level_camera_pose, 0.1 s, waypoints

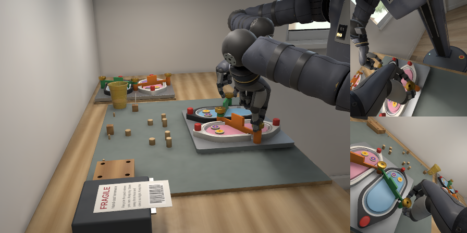R 163 285 1018, 0 100 -1, -99 0 -13, 11, tips 13 28 124, 16 65 125, 7 44 64, -10 41 58, -21 41 52. L 192 286 748, 0 100 1, -50 1 -87, 12, tips 16 -28 124, 15 -65 125, 7 -45 63, -10 -41 57, -22 -42 51. Base. Camera 360, -1 33 94, 100 3 0
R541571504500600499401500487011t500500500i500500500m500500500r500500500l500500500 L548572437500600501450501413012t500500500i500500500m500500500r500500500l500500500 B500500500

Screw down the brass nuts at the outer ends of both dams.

R541571504500600500400500500000t504513497i501489496m500501499 L548572437500600500439500421000t500486496i502513496
